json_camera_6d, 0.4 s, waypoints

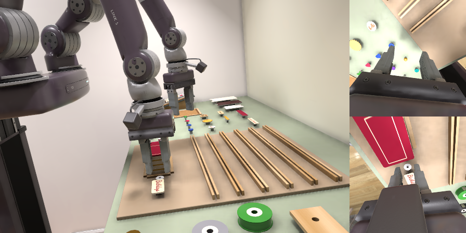R -37 111 606, 13 96 23, 99 -11 -12, 29. L 26 -24 888, 12 96 24, -72 25 -64, 57. Base. Camera 292, -12 -96 -23
{"right": {"position": [-0.037, 0.111, 0.606], "rotation": [0.087, -0.244, 0.966, 0.987, -0.108, -0.116], "gripper": 0.029}, "left": {"position": [0.026, -0.024, 0.888], "rotation": [0.680, 0.093, -0.727, -0.723, 0.251, -0.644], "gripper": 0.057}, "base": [0.000, 0.000, 0.000]}

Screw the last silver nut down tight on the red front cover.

{"right": {"position": [-0.035, 0.127, 0.609], "rotation": [-0.042, -0.230, 0.972, 0.991, -0.136, 0.011], "gripper": 0.030}, "left": {"position": [0.026, -0.024, 0.888], "rotation": [0.680, 0.092, -0.727, -0.723, 0.251, -0.644], "gripper": 0.057}, "base": [0.000, 0.000, 0.000]}
